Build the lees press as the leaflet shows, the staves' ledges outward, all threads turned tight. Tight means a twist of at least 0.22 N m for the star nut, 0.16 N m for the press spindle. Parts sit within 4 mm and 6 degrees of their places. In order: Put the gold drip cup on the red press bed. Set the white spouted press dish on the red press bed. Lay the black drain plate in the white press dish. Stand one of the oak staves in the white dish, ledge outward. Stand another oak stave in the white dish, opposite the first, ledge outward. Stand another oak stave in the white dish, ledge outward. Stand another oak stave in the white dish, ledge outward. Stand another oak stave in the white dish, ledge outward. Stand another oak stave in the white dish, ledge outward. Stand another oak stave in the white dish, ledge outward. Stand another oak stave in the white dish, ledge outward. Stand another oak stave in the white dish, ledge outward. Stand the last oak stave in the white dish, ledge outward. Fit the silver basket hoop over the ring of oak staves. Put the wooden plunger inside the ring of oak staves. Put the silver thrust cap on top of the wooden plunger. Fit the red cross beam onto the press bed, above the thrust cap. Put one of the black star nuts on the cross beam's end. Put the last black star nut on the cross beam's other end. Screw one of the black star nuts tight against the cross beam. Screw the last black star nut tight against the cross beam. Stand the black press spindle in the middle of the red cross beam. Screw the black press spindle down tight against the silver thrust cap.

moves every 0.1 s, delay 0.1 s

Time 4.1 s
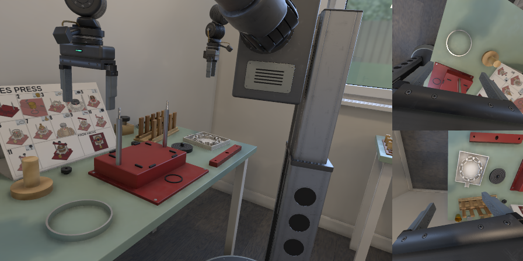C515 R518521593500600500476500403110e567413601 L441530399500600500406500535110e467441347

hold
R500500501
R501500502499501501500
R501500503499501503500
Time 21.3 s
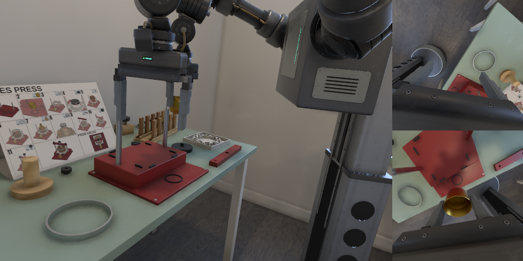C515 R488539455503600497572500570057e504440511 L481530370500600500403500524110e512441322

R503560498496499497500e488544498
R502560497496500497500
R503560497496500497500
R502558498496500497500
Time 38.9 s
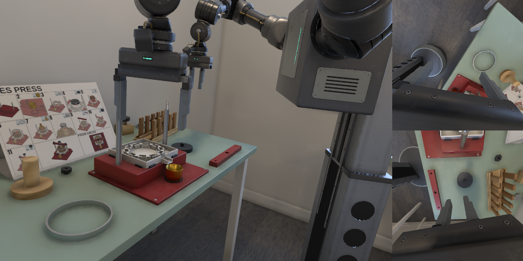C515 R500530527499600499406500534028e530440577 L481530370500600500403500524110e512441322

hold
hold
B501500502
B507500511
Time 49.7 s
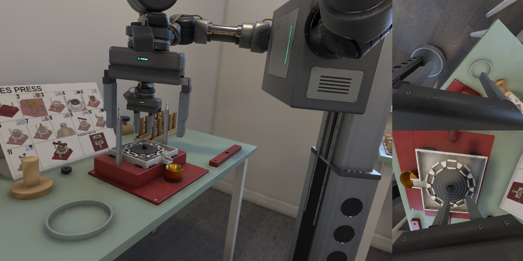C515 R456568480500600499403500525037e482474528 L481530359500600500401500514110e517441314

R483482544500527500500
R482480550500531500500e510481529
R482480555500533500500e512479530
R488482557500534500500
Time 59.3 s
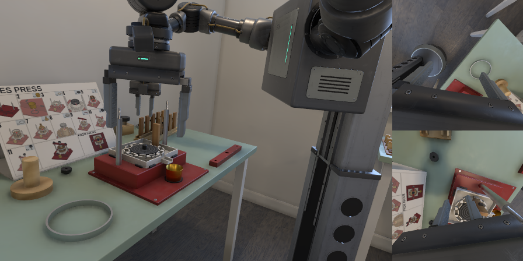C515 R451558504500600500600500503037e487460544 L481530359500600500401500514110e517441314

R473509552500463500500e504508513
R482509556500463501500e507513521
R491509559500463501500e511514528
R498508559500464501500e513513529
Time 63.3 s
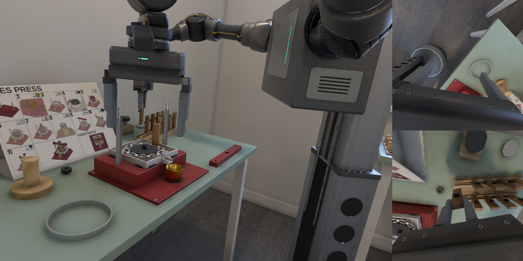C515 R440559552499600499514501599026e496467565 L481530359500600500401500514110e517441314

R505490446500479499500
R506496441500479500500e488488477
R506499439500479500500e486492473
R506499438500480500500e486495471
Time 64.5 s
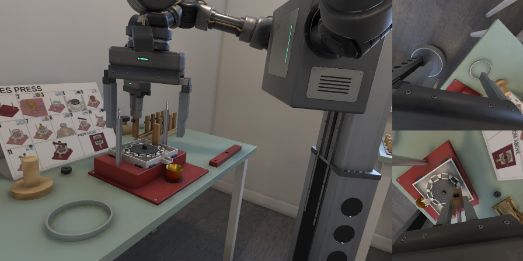C515 R450554479500600500431500572026e483458525 L481530359500600500401500514110e517441314

R503500472500491500500
R503501474499491500500
R502503475499491500500
R502506476500490500500
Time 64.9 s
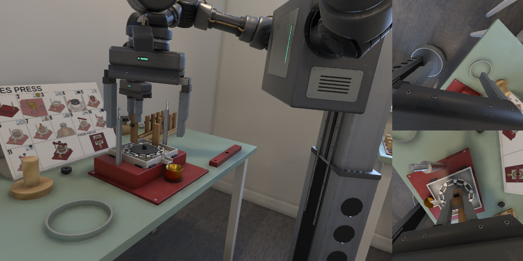C515 R452555466500600499421501561026e482458514 L481530359500600500401500514110e517441314

R502509481500491500500
R502511489500494500500
R501510496500497500500
hold
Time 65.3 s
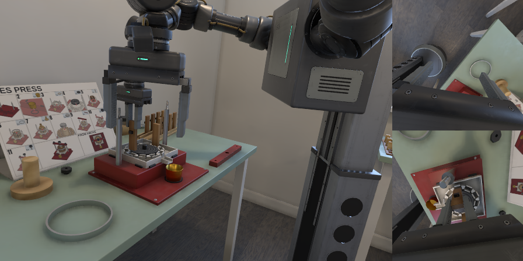C515 R453559459501600500415501552026e482461506 L481530359500600500401500514110e517441314

hold
hold
hold
hold
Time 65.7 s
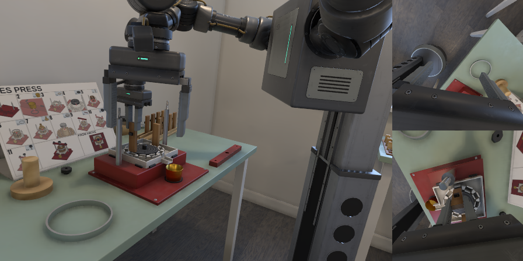C515 R453560459501600500415501552026e482462506 L481530359500600500401500514110e517441314

R499501501500500501500
R498503501500499501500
R499504500
R500504499
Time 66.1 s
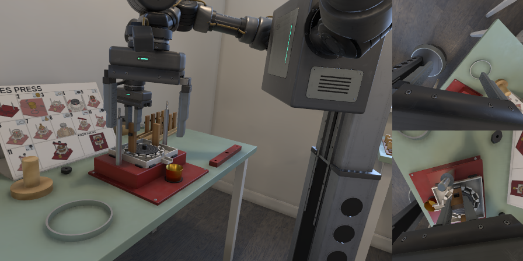C515 R452560459500600500414500551026e482462506 L481530359500600500401500514110e517441314

R500507500
R500509500
R500510500e500503496
R500509501e500502496
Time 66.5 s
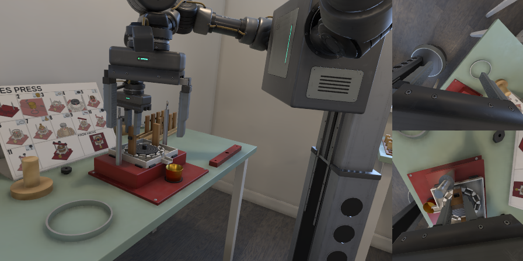C515 R452564459500600500414500551026e482464505 L481530359500600500401500514110e517441314

R500505500e500502498
R500502500e500501499
Re500501499
hold
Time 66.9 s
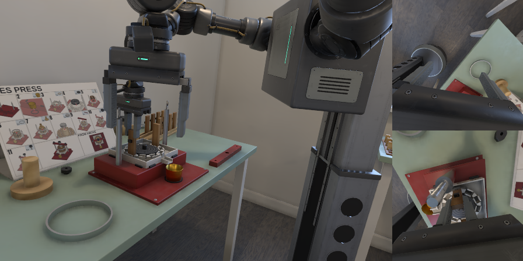C515 R452566459500600500414500551026e482465504 L481530359500600500401500514110e517441314

R500500500500500500511
hold
hold
hold
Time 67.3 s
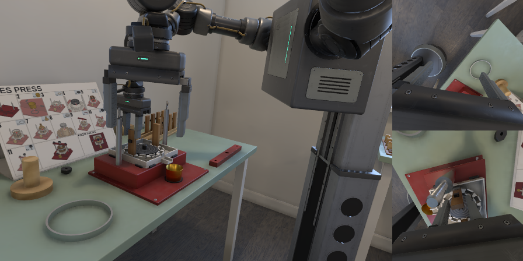C515 R452566459500600500414500551037e482465504 L481530359500600500401500514110e517441314

R501498500
R500492500
R500485501
R500475501
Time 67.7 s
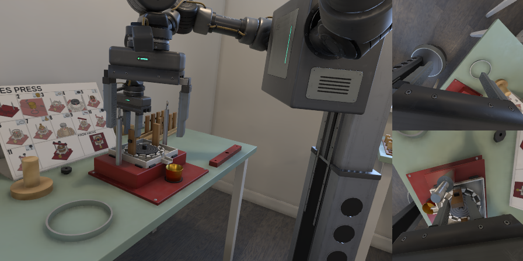C515 R452564459500600500414500551037e482464504 L481530359500600500401500514110e517441314

R501468504500499500500
R502470513500498500500
R503477523500498500500
R504487532500498500500
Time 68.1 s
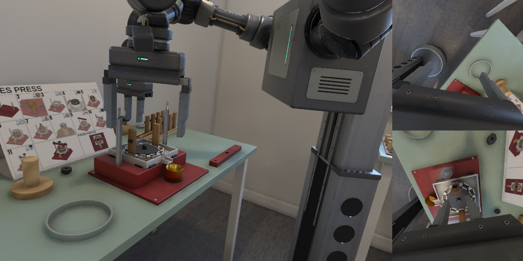C515 R452552463499600500413500549037e483455508 L481530359500600500401500514110e517441314

R504496536500498500500
R505503540500498499500
R505507543500498499500
R506509550500498500500
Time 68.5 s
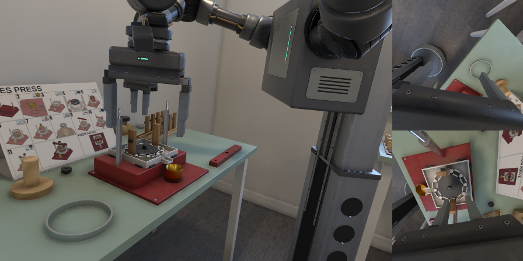C515 R454550479500600499412500547037e485452523 L481530359500600500401500514110e517441314

R507510558501498500500
R508511562500497500500
R508512563500497500500e516513552
R508512563500497500500
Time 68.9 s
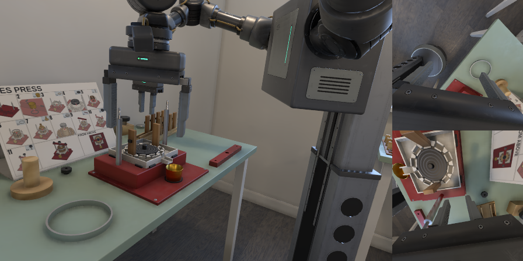C515 R456554500499600500410500544037e488453542 L481530359500600500401500514110e517441314

R507511562500497499500e521513546
R507511562501497499500e523514543
R508511563501498500500e526514542
R508512563500498500500e527517539
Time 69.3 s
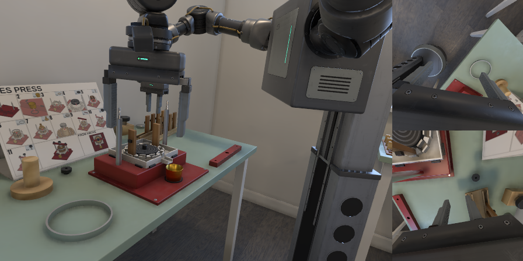C515 R458560530500600500408500539037e497459563 L481530359500600500401500514110e517441314

R508512562500497500500e527516535
R507510557500497500500
R506509550e521513523
R504506535501499500500
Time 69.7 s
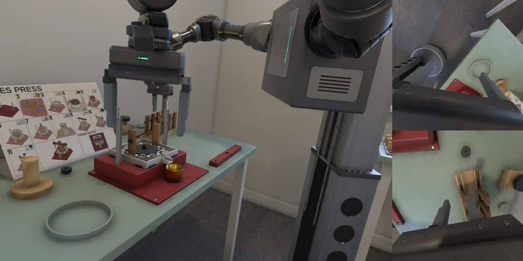C515 R461565556500600499407500536037e508465579 L481530359500600500401500514110e517441314

R502504522501499500500
R500501509
R500500503
hold
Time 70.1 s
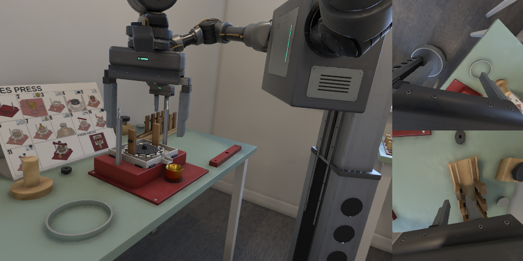C515 R461566564500600500406500535037e512468583 L481530359500600500401500514110e517441314

hold
hold
R500506500500500500488
R499513500
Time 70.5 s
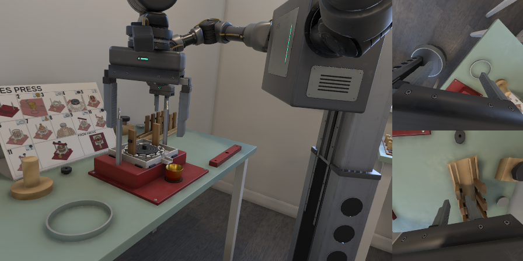C515 R461566564500600500406500535037e512468583 L481530359500600500401500514110e517441314

R499521500500499500500
R499526500
R500524500
R500518500
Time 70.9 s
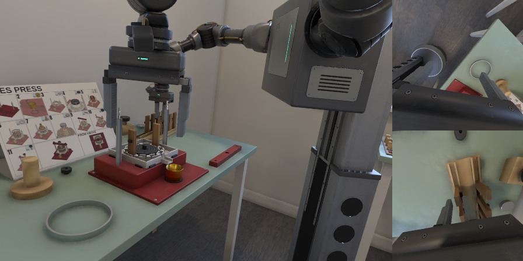C515 R461576564500600500406500534025e510473582 L481530359500600500401500514110e517441314

R500509500
hold
hold
hold
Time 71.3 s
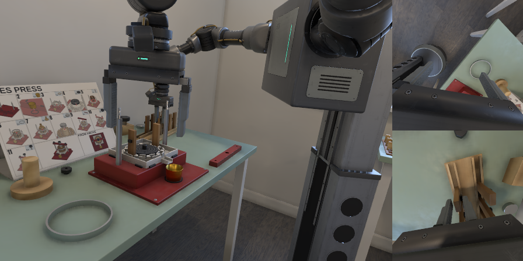C515 R461579564500600500406500534025e509476581 L481530359500600500401500514110e517441314

hold
R500500500500500500475
hold
hold
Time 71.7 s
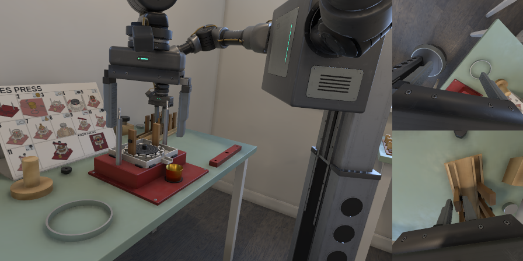C515 R461579564500600500406500534025e509476581 L481530359500600500401500514110e517441314

hold
hold
hold
R501496501
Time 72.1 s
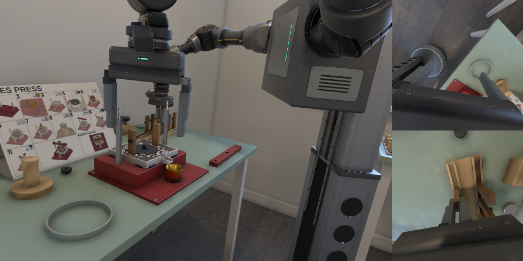C515 R461579564500600500406500534011e509476581 L481530359500600500401500514110e517441314

R501489501
R500482498500502500500
R499478493500505500500
R499478486500509500500
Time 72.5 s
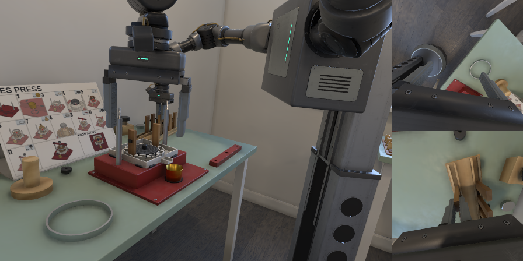C515 R461574564500600500407500536011e510473582 L481530359500600500401500514110e517441314

R499479476500512500500
R498482470500514500500
R498484466500514500500
R498484461500516500500
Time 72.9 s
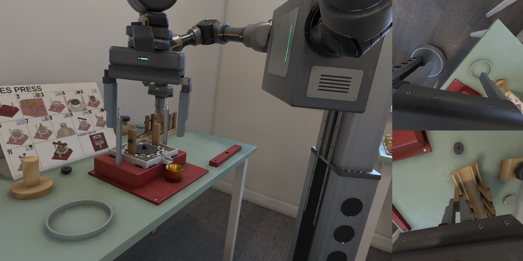C515 R460565554499600500415499553011e509469581 L481530359500600500401500514110e517441314

R497480452499519500500e483490481
R497479444499522500500e479489475
R497481438500524499500e474486466
R496487436500525499500e472487460
